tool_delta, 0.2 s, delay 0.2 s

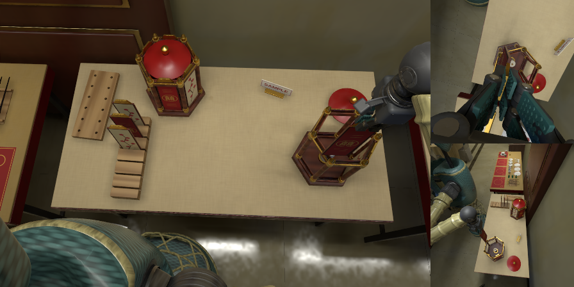R 339 715 306, -1 100 2, 4 -1 100, 4. Base. Camera 1252, -1 94 34, 100 1 0

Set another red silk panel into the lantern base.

R453497512500499500496 B500500500
